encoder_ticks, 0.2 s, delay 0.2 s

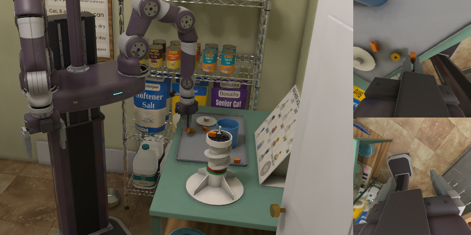R joints 16 8 25 125 0 21 -16, 319 -260 273, 0 0 -100, 0 -100 0, 94. L joints 81 19 81 79 -31 1 -47, 99 430 63, 0 1 -100, 4 -100 -1, 11. Torso joints 844. Base. Camera 1469 -553 968, -74 50 -46, 55 84 3
2226,2144,2337,3473,2047,2286,1870,94,2965,2265,2965,2951,1695,2054,1512,11,844,0,0,2048

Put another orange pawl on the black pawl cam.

2227,2144,2337,3473,2049,2287,1869,94,2769,2246,2729,3209,1724,2060,1516,0,844,0,0,2048
